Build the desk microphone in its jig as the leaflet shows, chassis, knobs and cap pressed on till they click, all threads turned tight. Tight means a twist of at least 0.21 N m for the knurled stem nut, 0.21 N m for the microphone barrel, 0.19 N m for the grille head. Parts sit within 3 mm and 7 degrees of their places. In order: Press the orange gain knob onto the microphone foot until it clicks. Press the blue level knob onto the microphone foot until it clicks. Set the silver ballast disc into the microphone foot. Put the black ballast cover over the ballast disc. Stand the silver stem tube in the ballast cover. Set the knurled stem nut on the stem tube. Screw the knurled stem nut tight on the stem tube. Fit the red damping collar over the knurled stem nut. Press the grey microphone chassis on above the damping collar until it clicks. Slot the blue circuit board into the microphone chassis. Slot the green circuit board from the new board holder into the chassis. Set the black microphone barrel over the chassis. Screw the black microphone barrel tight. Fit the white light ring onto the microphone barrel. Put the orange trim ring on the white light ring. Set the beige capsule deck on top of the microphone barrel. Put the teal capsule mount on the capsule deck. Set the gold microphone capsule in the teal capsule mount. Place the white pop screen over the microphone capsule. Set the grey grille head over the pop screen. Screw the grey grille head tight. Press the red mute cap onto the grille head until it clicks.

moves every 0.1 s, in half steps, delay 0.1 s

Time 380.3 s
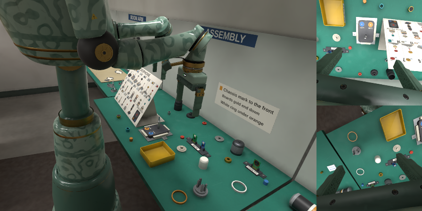C526 R530576402501600500467500594110e466525366 L505576485499600499466500594110e434523476

hold
L502496500
L515488505501502496500e506498512
L538470513505504489500e513496532
L559450520506508481500e523490550
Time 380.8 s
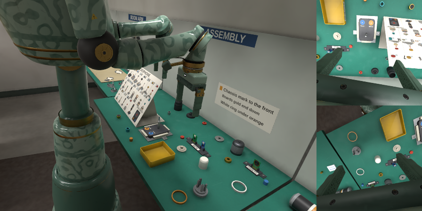C526 R530576402501600500467500594110e466525366 L511572487505600502469500595110e436523479

L575434523507512477500e532482567
L582420527508514475500e538472585
L580408528510516476500e541460601
L569404532509518477500e540446614
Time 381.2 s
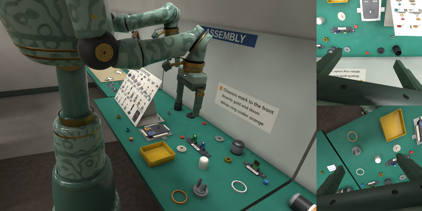C526 R530576402501600500467500594110e466525366 L528554492524597507479498598110e444517496

L551406538508516481500e536428621
L530412548508512490500e527410625
R498498500 L504424562509508498500e517396625
L478438579507500504500e500386619
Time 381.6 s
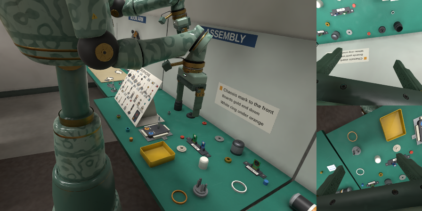C526 R530576402501600500467500594110e466525366 L534538502531595511487493599110e451498523

L454450594504490511500e479378610
L431456605500480516500e464376596
L412462609496470520500e449384581
L400466605492462519500e436394565
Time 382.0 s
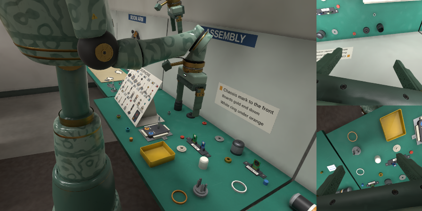C526 R530576402501600500467500594110e466525366 L518527527517597516470490595110e444472544

L395470591488458518500e425410551
L395476575484456515500e426422537
L403480558483456513500e429442525
L415484540483460511500e435458516
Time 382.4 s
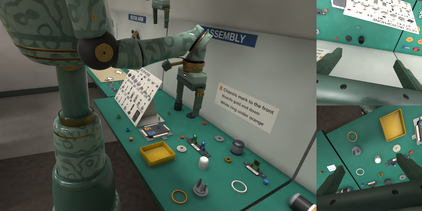C526 R530576402501600500467500594110e466525366 L497522543503600508442495581110e427456553

L431490525484468507500e444468510
L451494516487476505500e460480505
L472496508491484504500e475492503
L487498501e494496501
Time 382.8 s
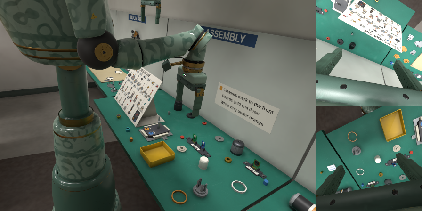C526 R530576402501600500467500594110e466525366 L488521546499600500430500571110e418451555

hold
L500498500
hold
hold
hold
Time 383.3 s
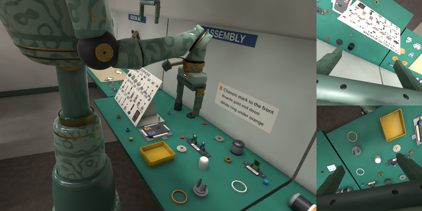C526 R530576402501600500467500594110e466525366 L487521546499600500430500571110e418451555

hold
R506492510502498498500
R519476533508494494500e518498504
R531456560513488489500e534494504
R540436585518482484500e548488507
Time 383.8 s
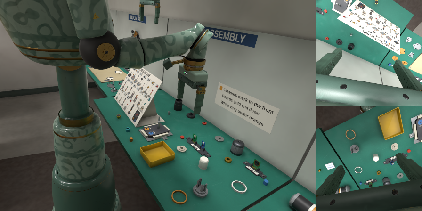C526 R534571409505600506462497592110e470525367 L487521546499600500430499571110e418451555

R542412606523476479500e559482509
R536394623526470477500e572474510
R519380632526466477500e584466511
R498372635528460478500e590456508
